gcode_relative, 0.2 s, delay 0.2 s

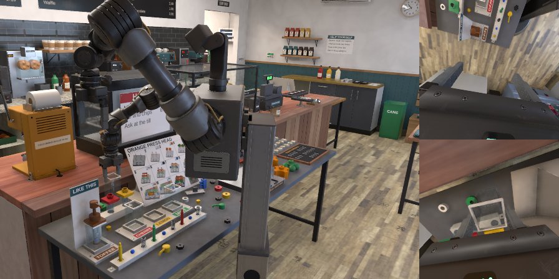R 591 -318 144, 0 0 -100, -58 -81 0, 60. L 439 180 564, 0 0 -100, -87 50 0, 110. Base. Camera -60 1241 856, 10 -95 -29, -99 -12 3

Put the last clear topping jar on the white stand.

T1 G91 G1 X-19.9 Y8.5 Z34.9 A-0.2 B0.0 C0.7 S55.4
